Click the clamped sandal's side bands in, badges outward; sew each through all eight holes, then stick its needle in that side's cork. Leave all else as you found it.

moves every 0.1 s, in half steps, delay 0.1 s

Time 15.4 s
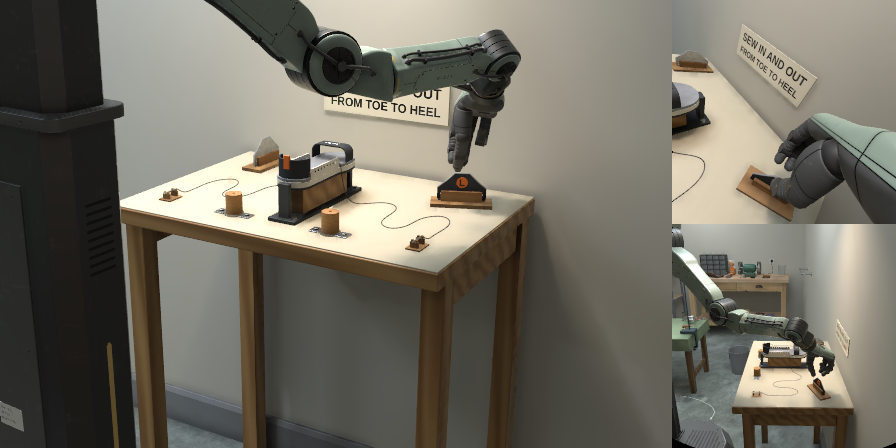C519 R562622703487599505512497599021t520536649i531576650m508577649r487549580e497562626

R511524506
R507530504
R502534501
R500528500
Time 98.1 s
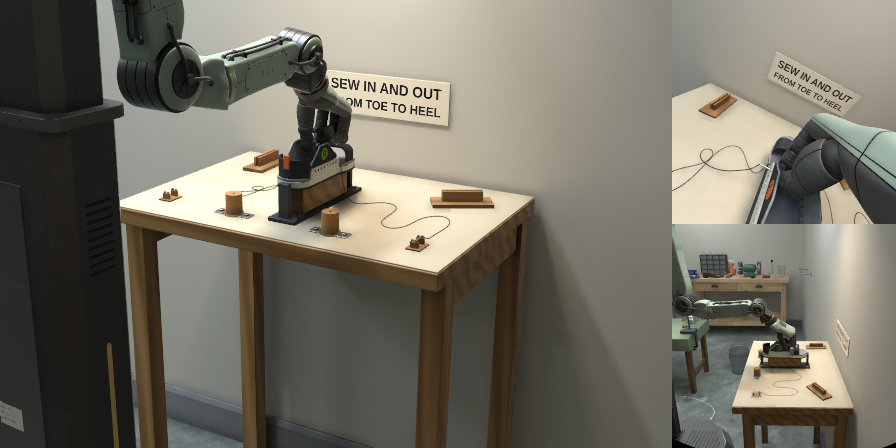C519 R492620705487598513557497582000t519547649i522564651m508552590r486548580e439563599

Rt500503499i500496499m500500497r500500497
hold
Rm500500498r500500498
hold
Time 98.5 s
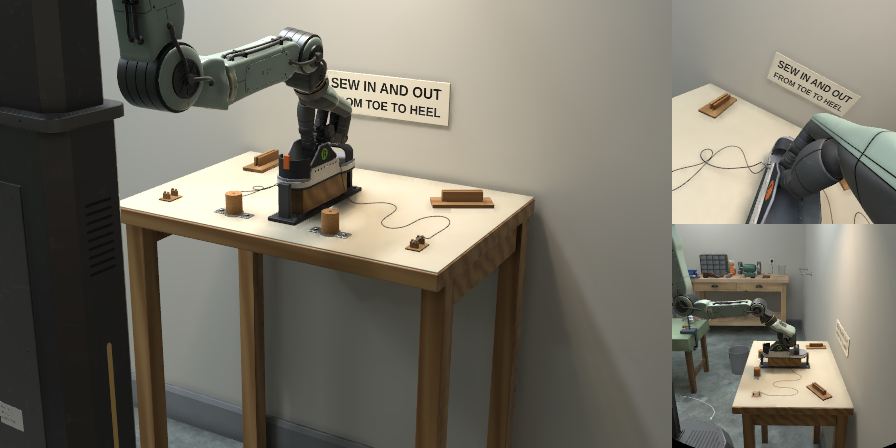C519 R492620705487598513557497582000t519549648i523561650m508553587r486548577e439563599

R500500500t500501500i500499500
R500498500t500499500m500500501r500500501
Ri500501500
Rt500497500i499504500
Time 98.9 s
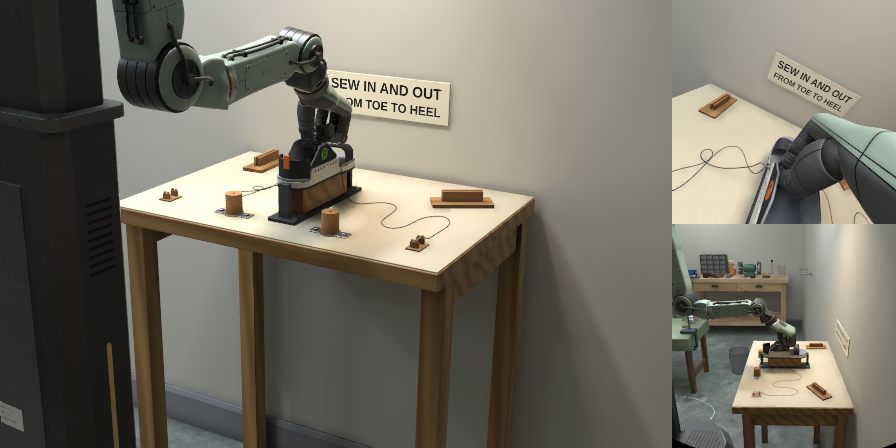C519 R492620705487598513557497582000t519548648i523561650m508553587r486548577e439563599

Rt500494500i498512502m500500502r500500501
Ri499509501r500500502
Rt501498500i499508500
Rm500500501
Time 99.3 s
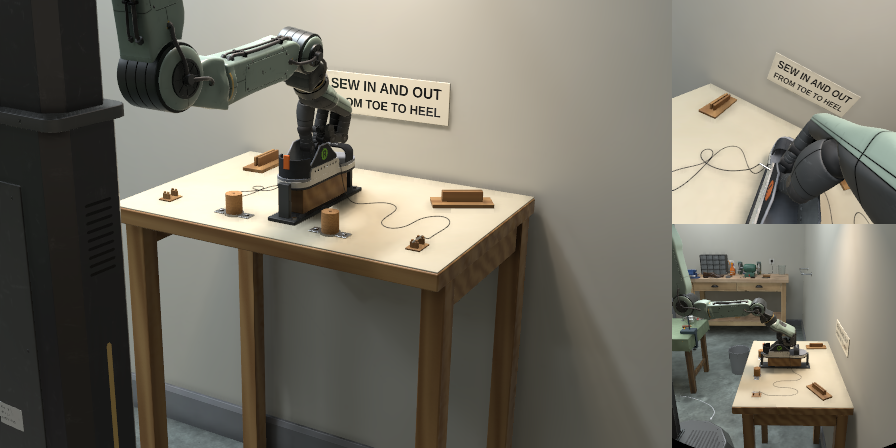C519 R492620705487598513557497582000t519543648i522564651m508552589r486548578e439563599

hold
Rt500501500
hold
hold
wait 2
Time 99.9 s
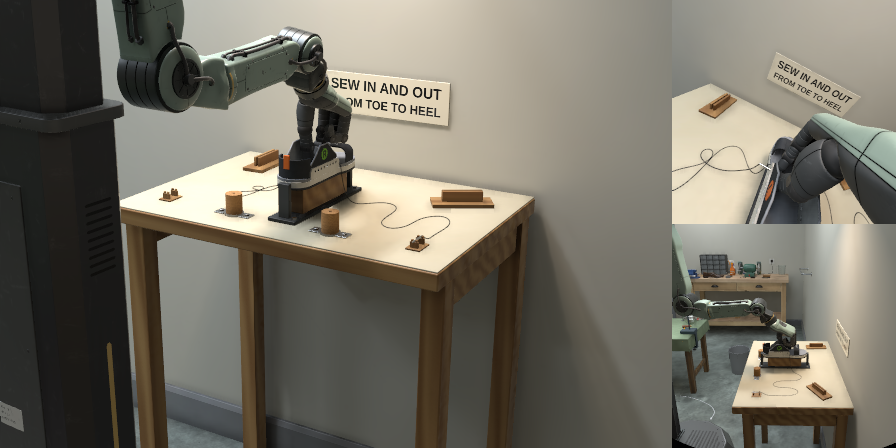C519 R492620705487598513557497582000t519543649i522569650m508553590r486548580e439563599

hold
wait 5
R503476499
R504452497
R498438499497502496500
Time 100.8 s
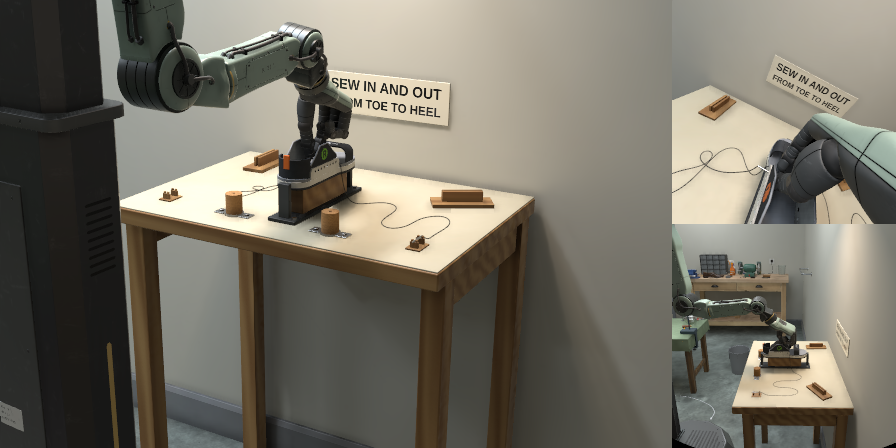C519 R492616705487598513557497582000t519543649i522569650m508553590r486548580e439563599

R491438504492506493500
R478456511487510486500
R470478518481514480500t500498500i500502500
R466492520479518477500t500497500
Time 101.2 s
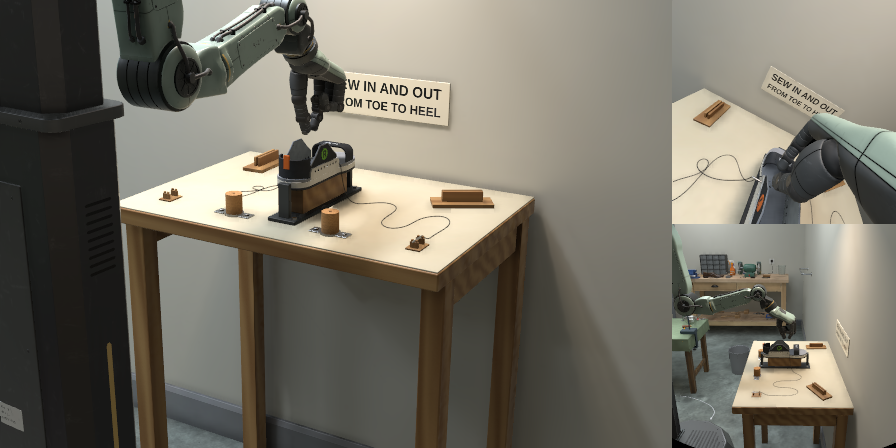C519 R490606706494599508560497580000t519543649i522569650m508553590r486548580e438563600

R467500518479518477500i500502500
R470516513480516478500t500499500
R475528512480516478500
R478544506480518478500
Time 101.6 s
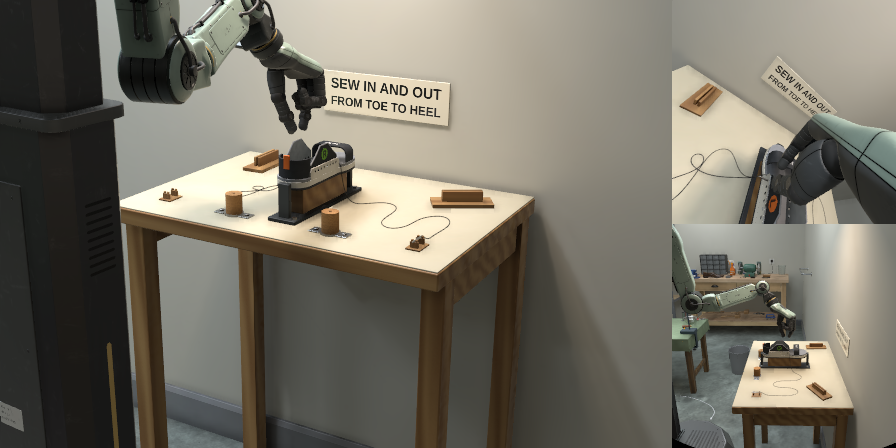C519 R483607709513599490571497570002t519541649i522571650m508553590r486548580e437562606

R484552505482516479500
R490546501487510486500
R495532502
R498520499
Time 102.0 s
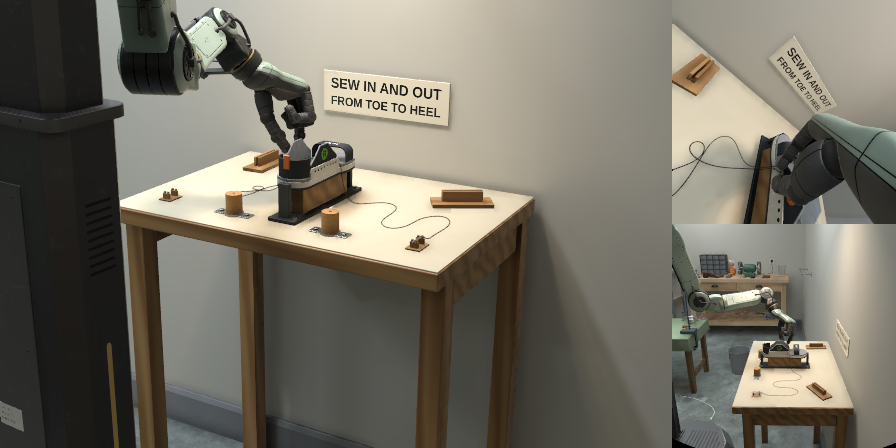C519 R481616709524594478577495563002t519541649i522571650m508553590r486548580e435561614

R500512496
R500508496500500500500
R499508497
hold
